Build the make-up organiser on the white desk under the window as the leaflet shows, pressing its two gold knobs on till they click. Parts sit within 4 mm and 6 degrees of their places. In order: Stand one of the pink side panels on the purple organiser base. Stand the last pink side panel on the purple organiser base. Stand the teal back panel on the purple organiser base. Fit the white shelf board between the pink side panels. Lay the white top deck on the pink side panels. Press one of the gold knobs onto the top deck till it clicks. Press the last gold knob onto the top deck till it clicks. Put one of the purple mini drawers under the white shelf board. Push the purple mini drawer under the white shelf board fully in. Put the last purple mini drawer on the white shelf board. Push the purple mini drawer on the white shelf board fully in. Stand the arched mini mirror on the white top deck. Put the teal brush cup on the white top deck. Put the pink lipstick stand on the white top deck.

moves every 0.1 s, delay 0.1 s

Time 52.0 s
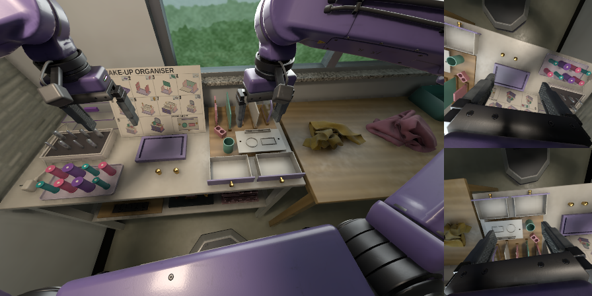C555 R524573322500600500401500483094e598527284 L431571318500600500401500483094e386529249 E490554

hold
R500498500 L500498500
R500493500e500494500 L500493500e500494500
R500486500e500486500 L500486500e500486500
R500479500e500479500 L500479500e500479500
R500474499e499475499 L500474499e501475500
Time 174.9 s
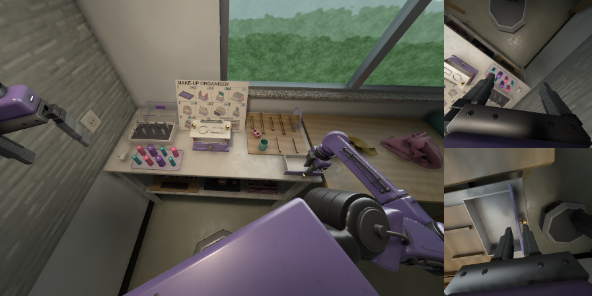C555 R606666333500600501494501400022e619602250 L411569297500600500409500457094e386528218 E474554

R500511500
R500519500
R501523501499501500500
R500522501e502498506
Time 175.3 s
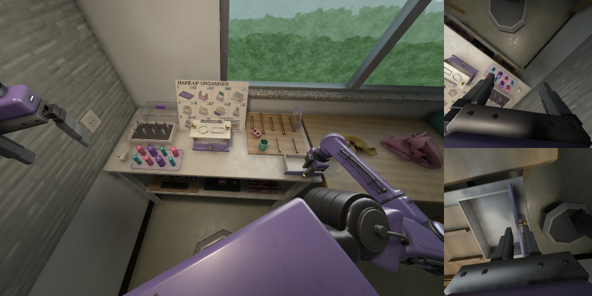C555 R606671333500600500494500400022e619602251 L411569297500600500409500458094e386528218 E474554

R500516500e503494506
R500509499e503494502
hold
hold
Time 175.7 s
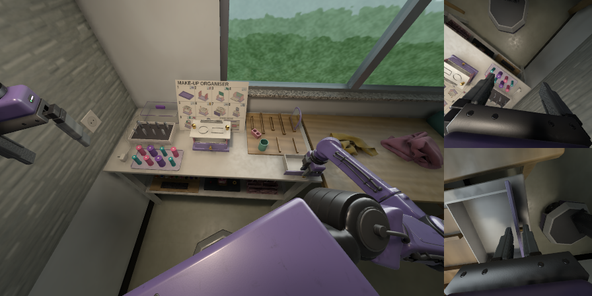C555 R606676333500600500493500400022e620601253 L411569297500600500409500457094e386528218 E474554

R500501500501500500478
hold
R500502500500500500500
hold
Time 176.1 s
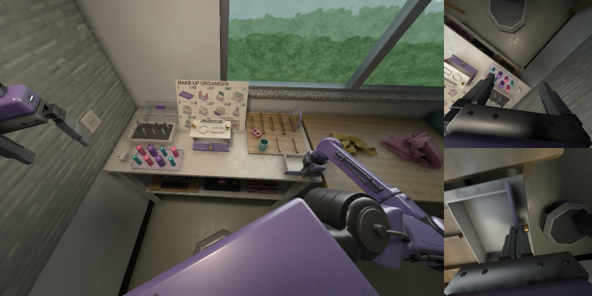C555 R606676333500600500493500400005e620601253 L411569297500600500409500457094e386528218 E474554

hold
hold
R500496501
R500489501
R497476501
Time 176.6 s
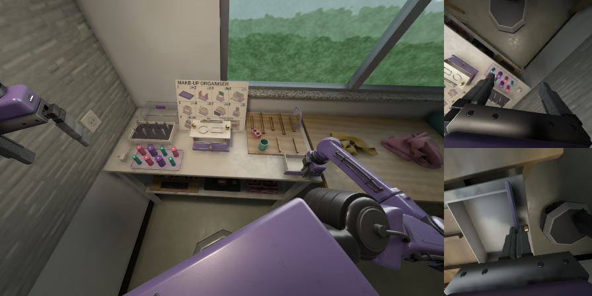C555 R606675333500600500493500400005e620601253 L411569297500600500409500458094e386528218 E474554

R492468500e502492497
R479470500e503492502
R465479501e503494509
R450487502e505491519
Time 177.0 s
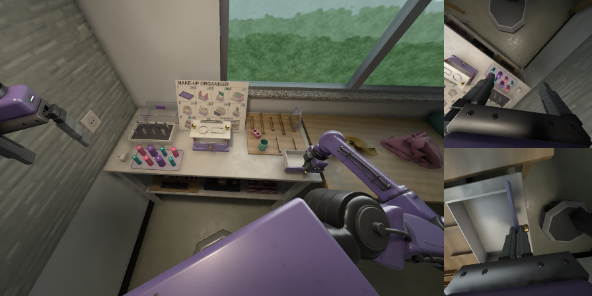C555 R601665334500600500493500400005e621598253 L411569297500600500409500458094e386528218 E474554

R441491502e504490529
R435493502e504489536
R434492502e502487543
R434492502e499484550
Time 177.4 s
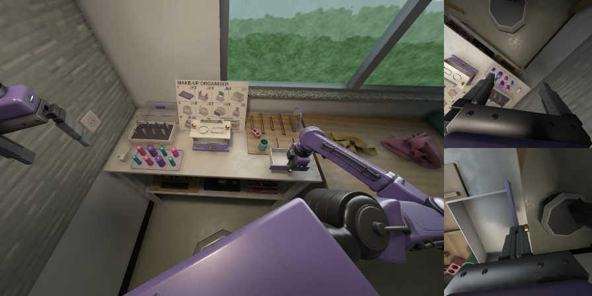C555 R580662334500600500493500400005e623594262 L411569297500600500409500457094e386528218 E474554

R434492502e495479557
R434492503
R434492503
R434492502
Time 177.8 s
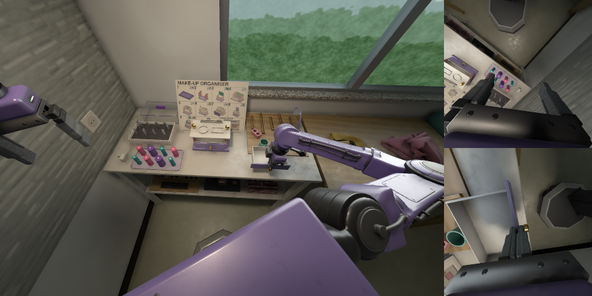C555 R556660336501600500493500400005e621587283 L411569297500600500409500457094e386528218 E474554

R435493502
R435494502
R434496503
R433497503e436471550
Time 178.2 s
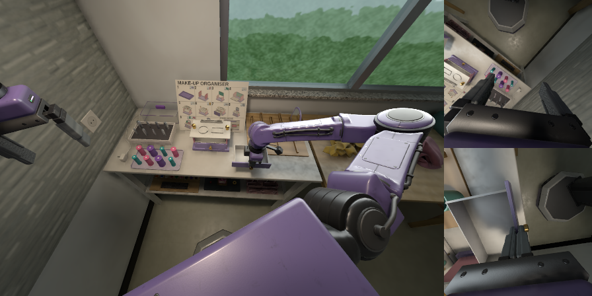C555 R532657336501600499493500400005e607570309 L411570297500600500409500457094e386528218 E474554

R433498503e435481541
R433498502e434489533
R432499503e435491526
R433499502e435496520
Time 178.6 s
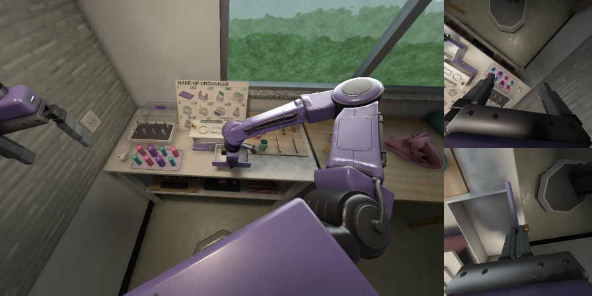C555 R509657337501600499493499400005e584561326 L411570297500600500409500458094e386528218 E474554

R435499503e439499514
R445499508e450503509
R458499514
R475499517
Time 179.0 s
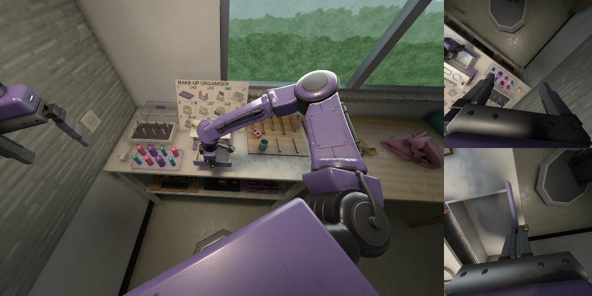C555 R487657339501600499493499400005e561560333 L411569297500600500409500457094e386528218 E474554

R489498517
R497499512
R500499507
hold
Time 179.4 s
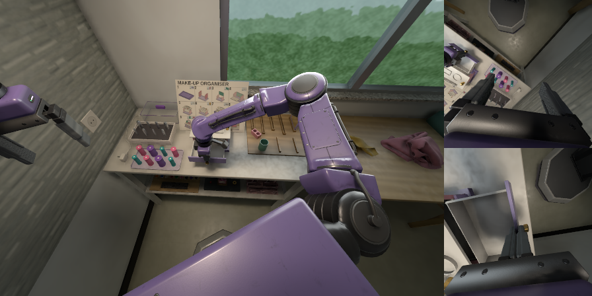C555 R482657344500600499493499400005e555562333 L411569297500600500409500458094e386528218 E474554

hold
R500499501
hold
hold
hold
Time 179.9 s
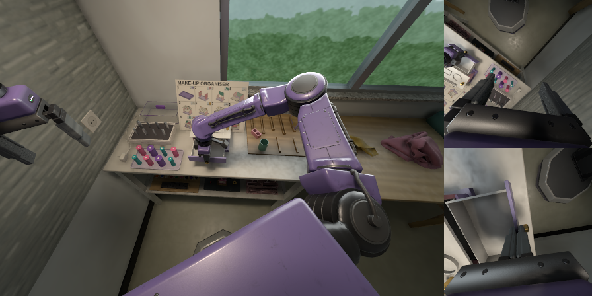C555 R482657345500600500493500400005e555562333 L411569297500600500409500457094e386528218 E474554

hold
R500500502
R500501504
R501501505501500500500
R501501506
R501500506
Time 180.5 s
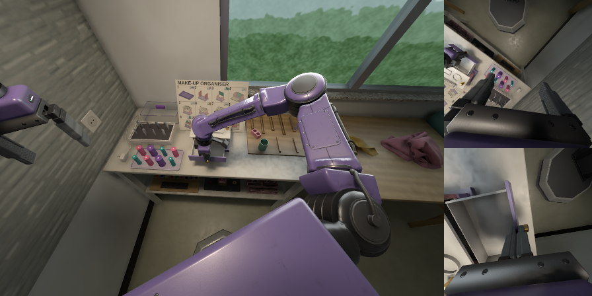C555 R482657346500600500493500400005e555562333 L411569297500600500409500457094e386528218 E474554

R500499506
R500499506
R500498506
R501498506
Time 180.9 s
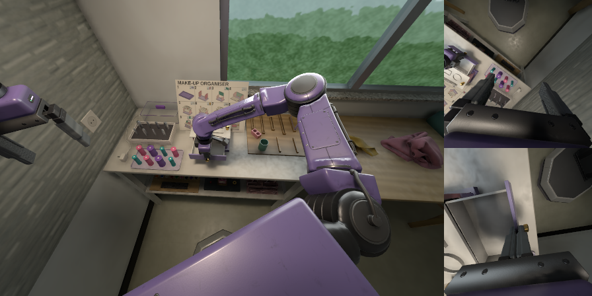C555 R483657348500600500493500400005e555562333 L411569297500600500409500457094e386528218 E474554

R501498506
R501499506
R500500506
R500500506
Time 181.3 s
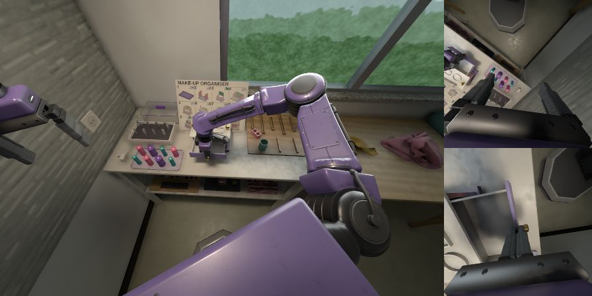C555 R483657351500600500493500400005e555562333 L411569297500600500409500457094e386528218 E474554

R500500506
R501500506
R501501505
hold
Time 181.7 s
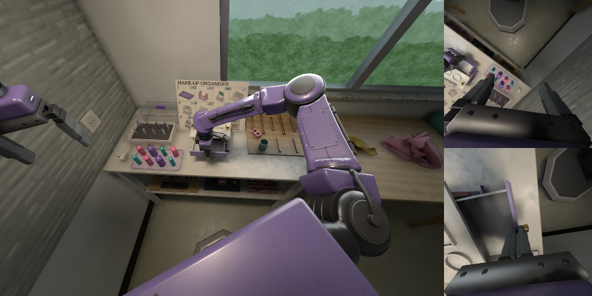C555 R483657353500600500493500400005e555563334 L411569297500600500409500457094e386528218 E474554

R500500501
hold
hold
R500500505e501506501
R501500510e501506501
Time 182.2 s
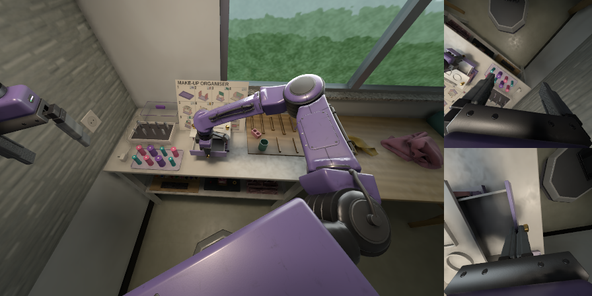C555 R483657354500600500493500400005e555563334 L411569297500600500409500457094e386528218 E474554

R501500517
R502500522
R502500525
R501500525
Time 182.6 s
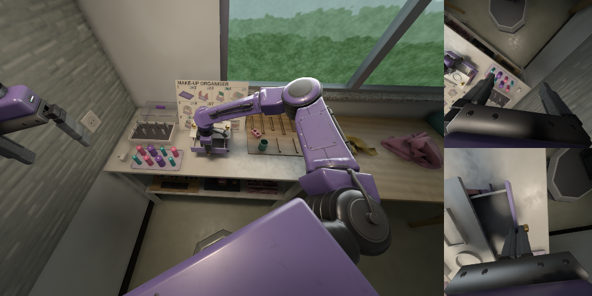C555 R484658360500600500493500400005e555565334 L411570297500600500409500458094e386528218 E474554

R501499521
R501500516
R501499509
R500499504
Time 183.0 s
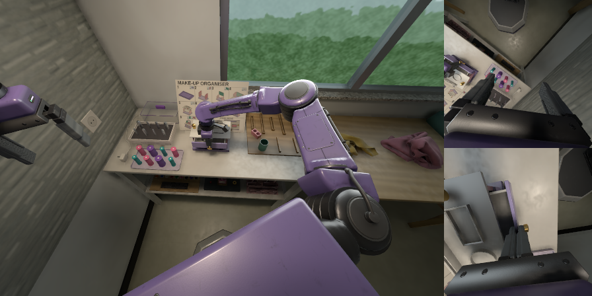C555 R484658367500600500493500400005e553567334 L411570297500600500409500457094e386528218 E474554

hold
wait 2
R500500500500500500510
R500499500500500500509
R500495500
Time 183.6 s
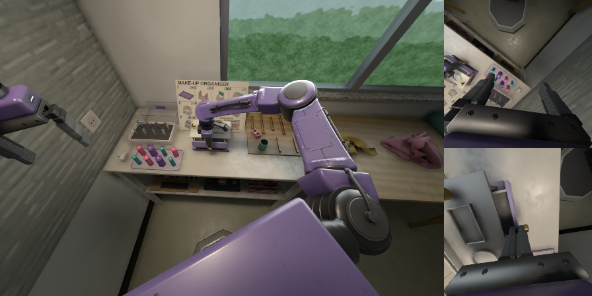C555 R484658368500600500493500400015e553567334 L411570297500600500409500457094e386528218 E474554

R500490499
R500487494503500500500
R500488488507500500500e509487498
R499492480513500499500e508483497
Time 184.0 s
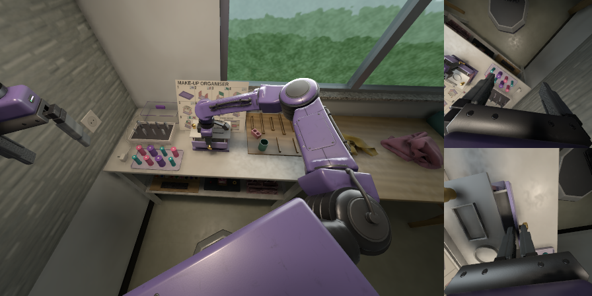C555 R484655367500600501493501400014e553565334 L411570297500600500409500457094e386528218 E474554

R499498474517500499500e502483497
R498505475516500499500
R499514480512500499500
R499524489507500499500
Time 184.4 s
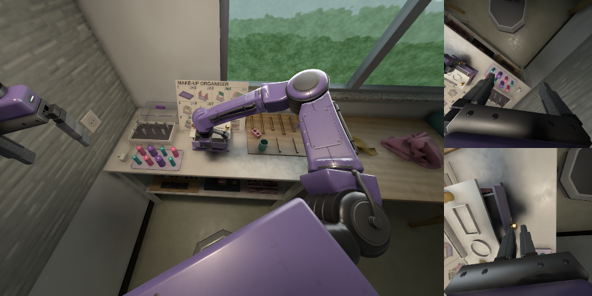C555 R484654360501598520493520402014e555559333 L411570297500600500409500457094e386528218 E474554

R500531496
R500527505
R501518512
R502508517e501512502
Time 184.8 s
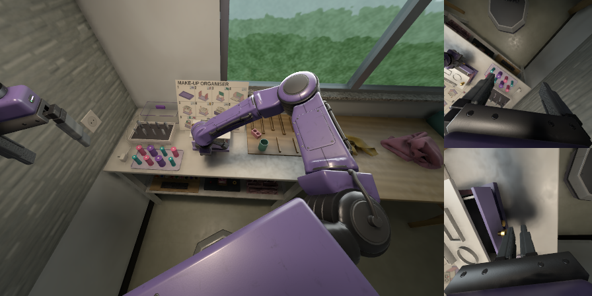C555 R483663357502597526493526404014e551562333 L411570297500600500409500457094e386528218 E474554

R502503519
R501500519
R501499516
R500499510
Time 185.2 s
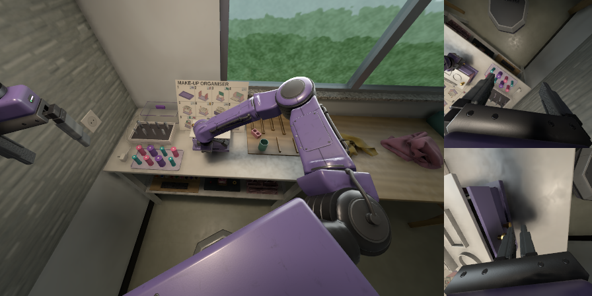C555 R484665364502597526493526404014e551565334 L411569297500600500409500457094e386528218 E474554

hold
R500500501
hold
hold
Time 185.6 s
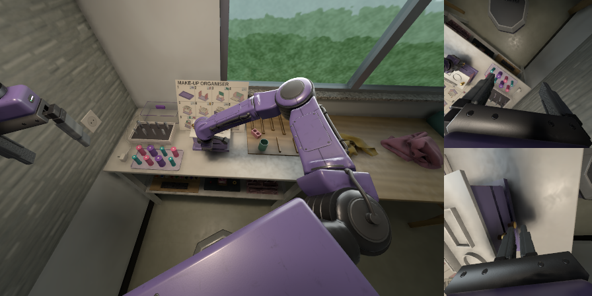C555 R484665366502597526493526404014e551566334 L411569297500600500409500457094e386528218 E474554

R500495496
R499489492
R499476486
R501467484500500500516e511481497
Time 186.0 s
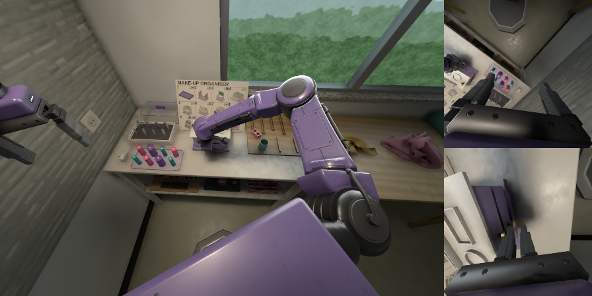C555 R484663364502597526493526404014e551564334 L411570297500600500409500457094e386528218 E474554

R507465489499502500500
R516472496499505500500
R533482504498510500500
R549490508498514500500
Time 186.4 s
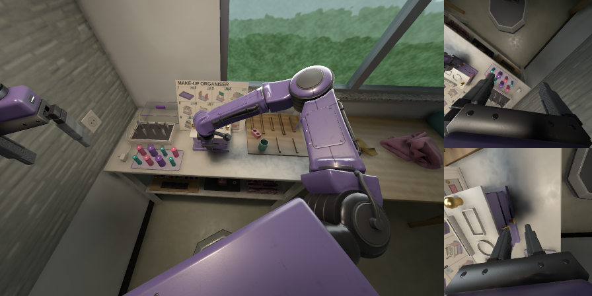C555 R487651361502597525490525404030e556557333 L411570297500600500409500458094e386528218 E474554

R564494510497518501500e552497490
R573495511497521501500e561501485
R578496511496522502500e564506480
R579496511497523502500e563509475
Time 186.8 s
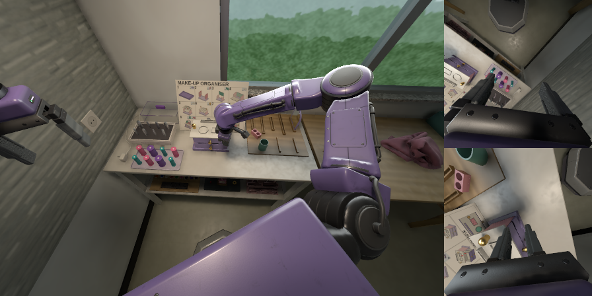C555 R510648364506598521467522408030e574555329 L411570297500600500409500458094e386528218 E474554

R579497511497523503500e561514470
R578497512497523503500e558519466
R578497512497523503500e554526463
R579497512497523502500
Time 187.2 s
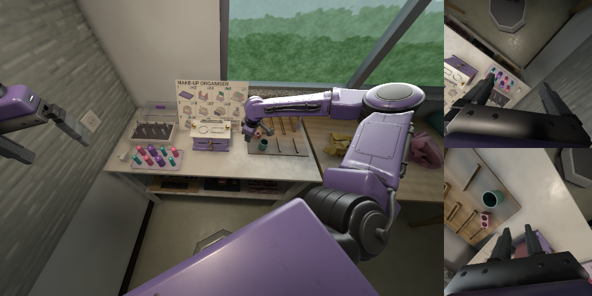C555 R539647368507599515442516420030e597559318 L411569297500600500409500457094e386528218 E474554

R580497512498523502500
R579497512498523502500
R579497512498524502500
R579497512497524502500
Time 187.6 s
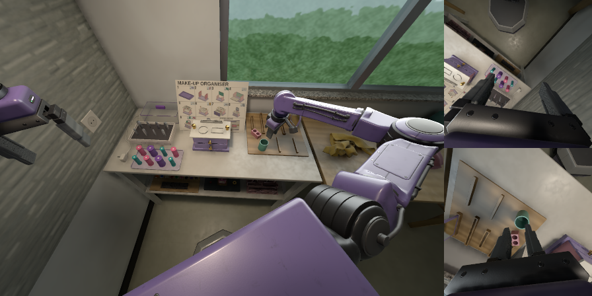C555 R567646372506599511421511440030e612572303 L411570297500600500409500458094e386528218 E474554

R579497512497523502500
R579497512497523502500
R579496512498523502500
R580496512498523502500
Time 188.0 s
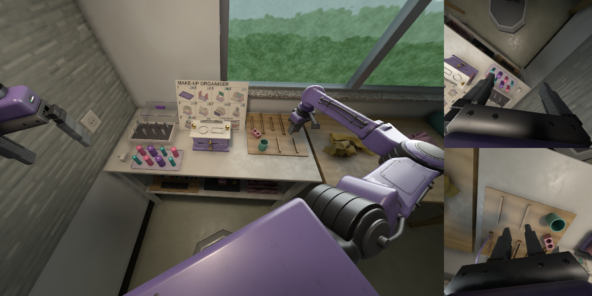C555 R595645376504600505407506465030e618582294 L411570297500600500409500457094e386528218 E474554

R579496512498523502500
R576496511498522502500
R567497510498520502500
R556497509498517502500
